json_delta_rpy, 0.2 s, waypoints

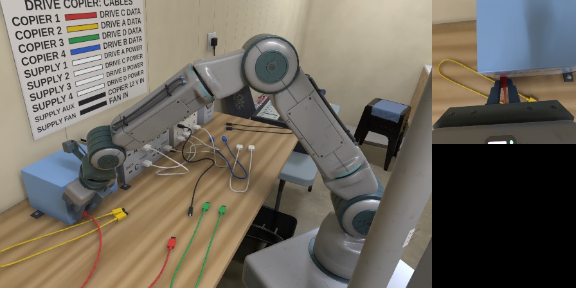R 405 541 41, 36 27 -89, 59 -81 -1, 15. Base. Camera -248 565 548, 76 -45 -47, -48 -88 6

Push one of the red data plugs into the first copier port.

{"arm": {"position": {"x": -1.5, "y": -1.4, "z": -0.3}, "rotation": {"roll": 0.1, "pitch": -0.2, "yaw": 0.2}, "grip": 0.00}, "base": {"forward": 0.1, "left": 0.0, "turn_left": 0.0}}
